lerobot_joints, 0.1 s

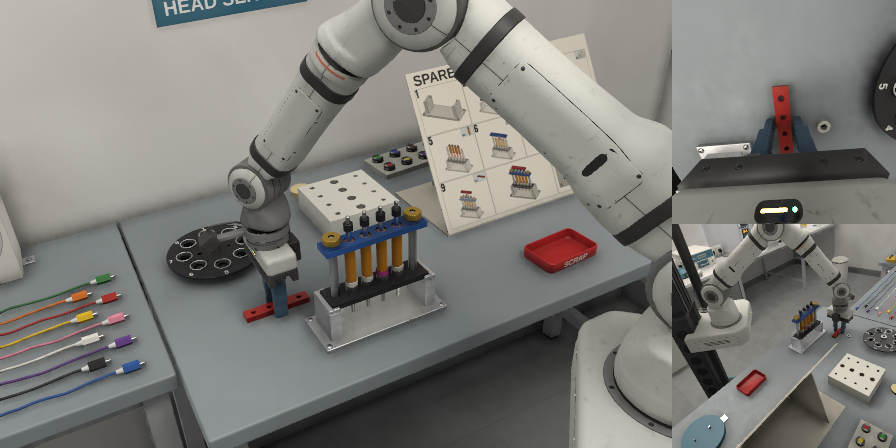R joints 12 46 96 0 38 -56, 617 -124 12, 0 0 -100, 69 -72 0, 27. Torso joints 484. Base. Camera 234 622 665, 29 -80 -52, -95 -31 -6
{"j1.pos": 12.5, "j2.pos": 46.0, "j3.pos": 96.2, "j4.pos": -0.2, "j5.pos": 37.7, "j6.pos": -56.1, "grip.pos": 25, "t1.pos": 484.1, "forward.pos": 0.0, "left.pos": 0.0, "turn_left.pos": 0.0}

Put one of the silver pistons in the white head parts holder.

{"j1.pos": 12.5, "j2.pos": 44.6, "j3.pos": 96.6, "j4.pos": -0.2, "j5.pos": 38.6, "j6.pos": -56.1, "grip.pos": 31, "t1.pos": 484.3, "forward.pos": 0.0, "left.pos": 0.0, "turn_left.pos": 0.0}
